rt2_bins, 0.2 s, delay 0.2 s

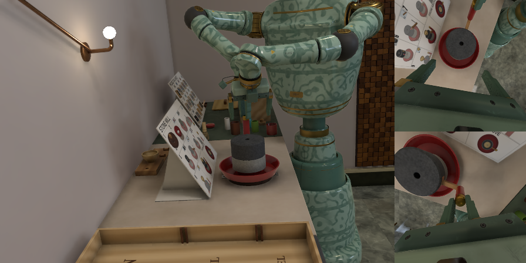R 365 -102 207, -1 0 -100, -29 -96 0, 25. L 528 42 271, -30 -29 -91, -70 71 0, 110. Base. Camera 1510 770 603, -67 -68 -30, -68 72 -10

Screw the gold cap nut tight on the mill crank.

0 128 128 128 128 128 131 170 128 128 128 128 128 128 0 128 128 128
